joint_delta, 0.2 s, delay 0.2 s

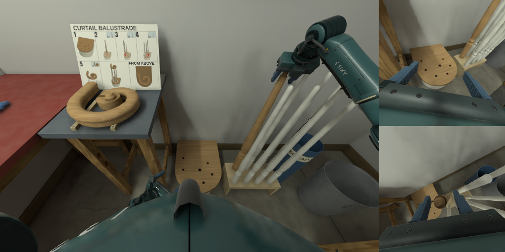R joints 74 45 -47 75 -128 91 32, 634 -387 778, 48 -13 -87, -26 -96 0, 54. L joints -4 31 -48 89 -55 -9 -102, 386 93 360, 72 -50 -48, -57 -82 -1, 110. Torso joints 298. Base. Head 0 46. Camera 110 0 1038, 70 0 -72, 0 -100 0

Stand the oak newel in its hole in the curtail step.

R489502499505499490504500 B500500500
